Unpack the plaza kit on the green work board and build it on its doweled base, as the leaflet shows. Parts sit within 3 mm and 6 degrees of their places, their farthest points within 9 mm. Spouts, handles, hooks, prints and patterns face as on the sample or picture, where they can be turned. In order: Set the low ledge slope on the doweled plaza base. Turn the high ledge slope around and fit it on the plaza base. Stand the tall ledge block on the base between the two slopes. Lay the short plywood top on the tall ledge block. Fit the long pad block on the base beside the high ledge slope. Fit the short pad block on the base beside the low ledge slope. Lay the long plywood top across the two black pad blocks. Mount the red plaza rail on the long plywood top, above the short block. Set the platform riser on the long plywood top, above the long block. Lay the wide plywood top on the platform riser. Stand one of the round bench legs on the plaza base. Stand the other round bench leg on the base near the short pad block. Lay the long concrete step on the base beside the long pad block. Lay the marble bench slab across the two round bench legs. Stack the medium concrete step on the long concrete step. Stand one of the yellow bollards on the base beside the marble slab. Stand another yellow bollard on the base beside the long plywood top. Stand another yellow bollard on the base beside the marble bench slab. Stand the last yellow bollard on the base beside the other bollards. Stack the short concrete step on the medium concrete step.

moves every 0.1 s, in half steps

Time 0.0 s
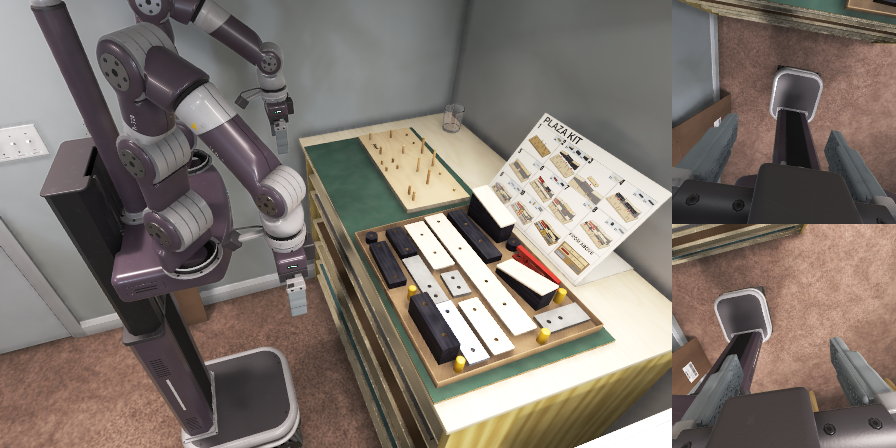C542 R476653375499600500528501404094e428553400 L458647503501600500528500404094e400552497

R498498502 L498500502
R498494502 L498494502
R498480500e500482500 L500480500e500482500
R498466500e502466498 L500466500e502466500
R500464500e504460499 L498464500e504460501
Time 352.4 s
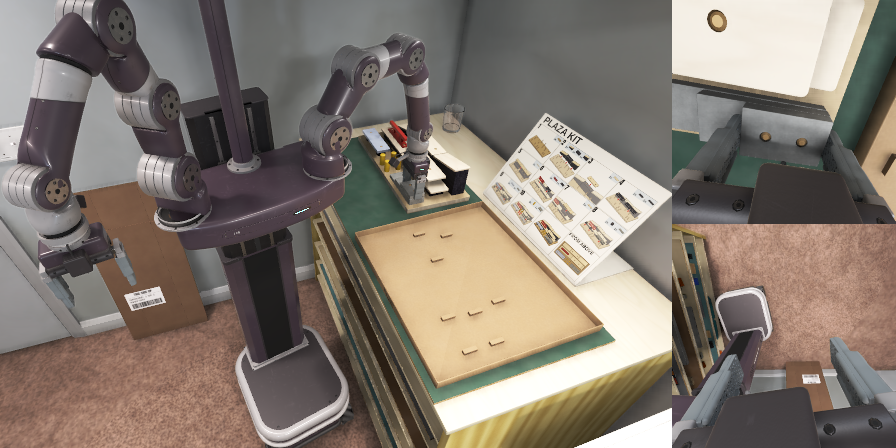C542 R390646371500600501412501452094e405546423 L562715536500600501528500404083e541594519

L498502498
L500498498
hold
hold
L498498498500500500510
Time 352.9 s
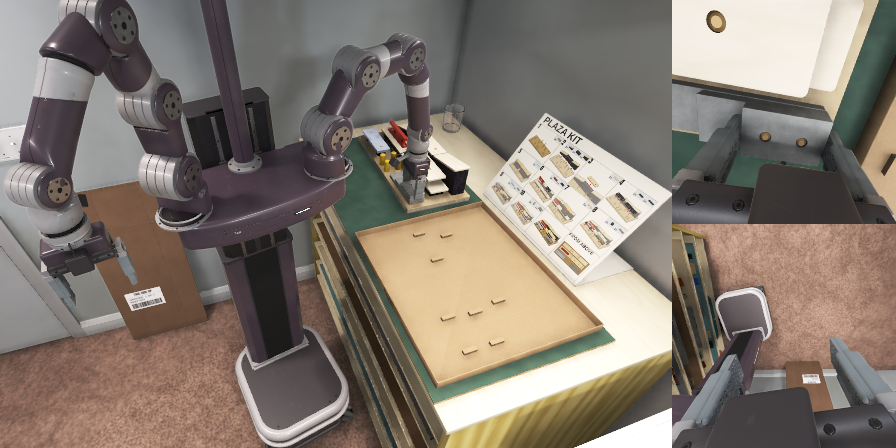C542 R391646371500600501412501452094e405546423 L562715536500600501528500404083e541593519

L498498498500500500507
hold
hold
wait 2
L498484500
L498468500
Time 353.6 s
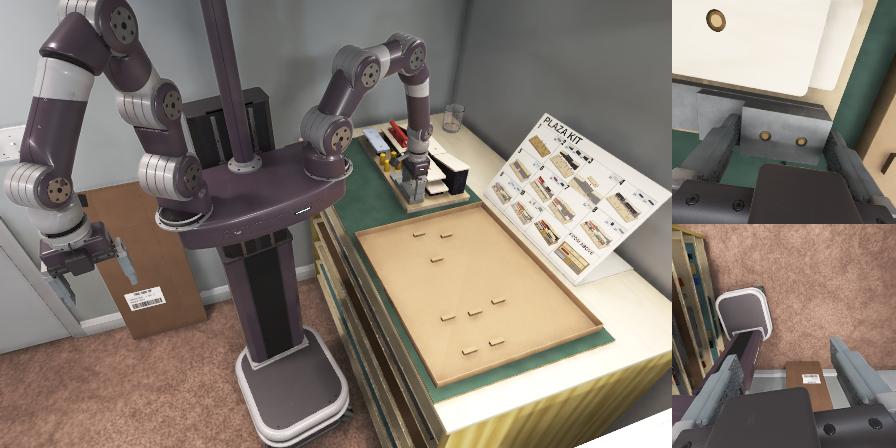C542 R391646371500600501412501452094e405546423 L562715536500600500528500404090e541593519

L497444504
L494428513500500500504
L489424537
L482430560
L478438578
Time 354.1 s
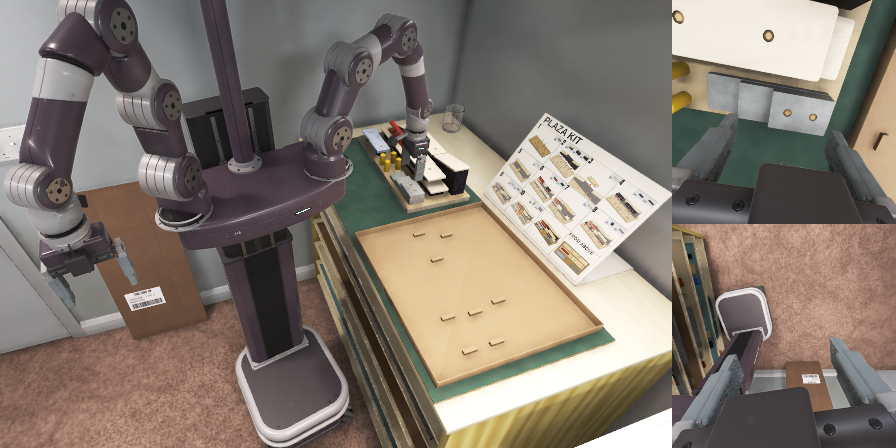C542 R391646371500600501412501452094e405546423 L560697543501600501528501404094e533581518

L477444586
L476446590
L476446588
L476446588
L477446586
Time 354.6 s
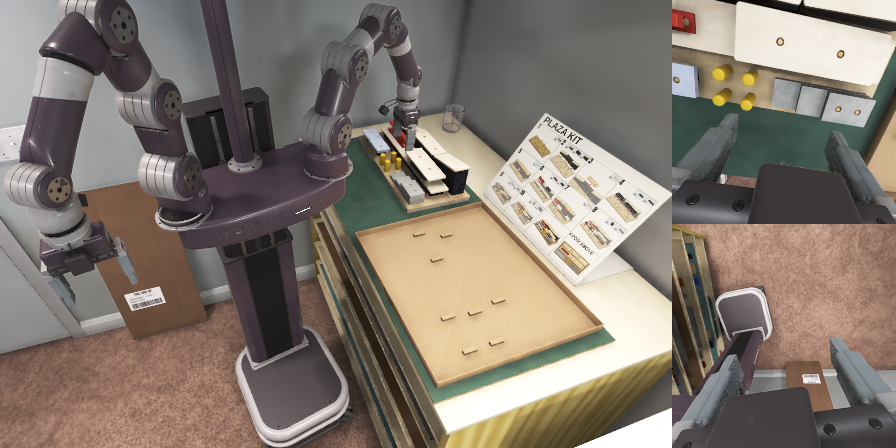C542 R391646371500600501412501452094e405546423 L554683567500600500528500404094e525577526

L477448584
L480452576
L485464556
L489476535
L494488515502500500500
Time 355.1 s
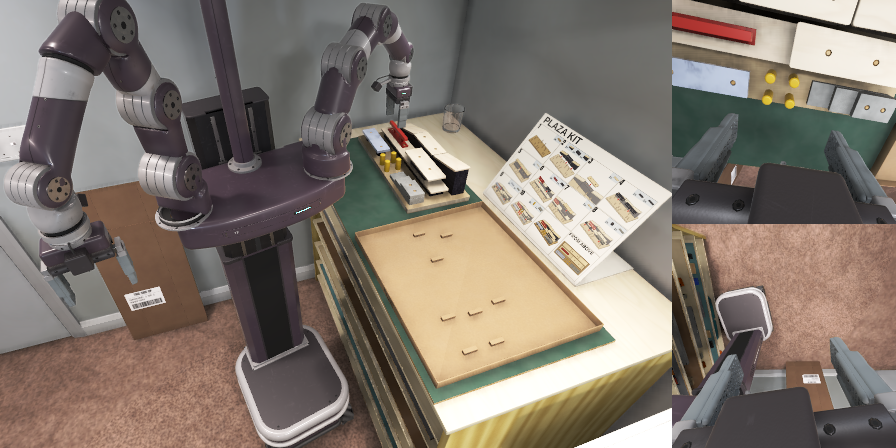C542 R391646372500600501412501452094e405546423 L549672584500600500528500404094e521579532

hold
hold
hold
hold
hold
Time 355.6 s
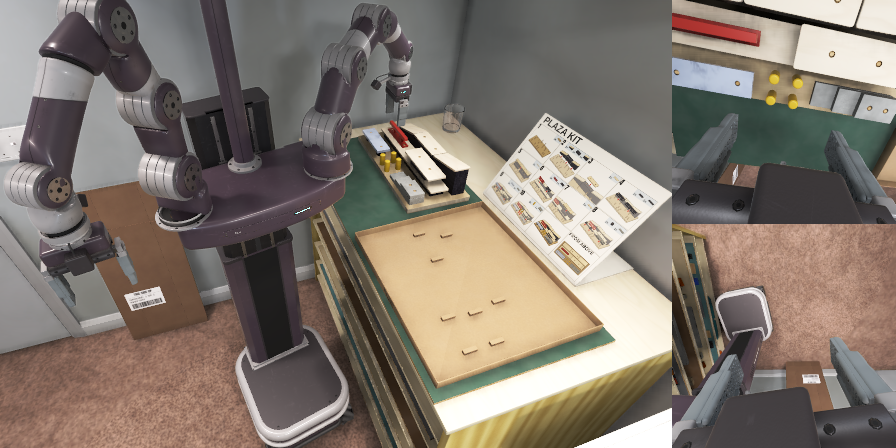C542 R391646371500600501412501452094e405546423 L549672585500600501528501404094e521579533

L501498496
hold
hold
hold
hold
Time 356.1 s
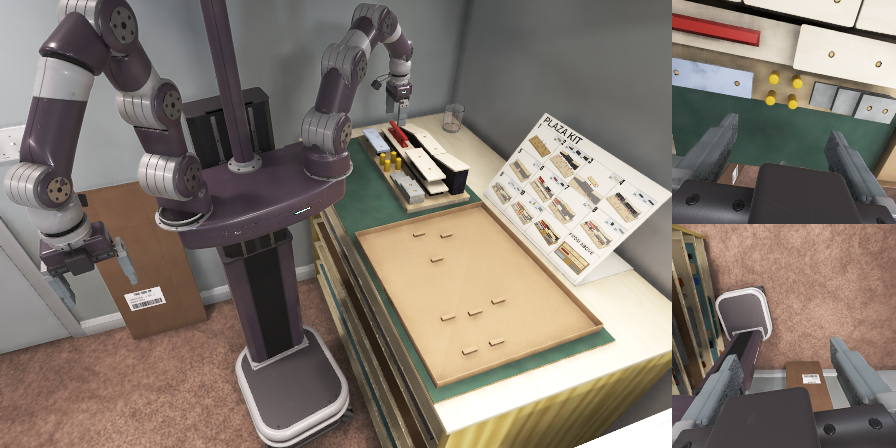C542 R391646371500600501412501452094e405546423 L549672585500600501528501404094e521579532

done
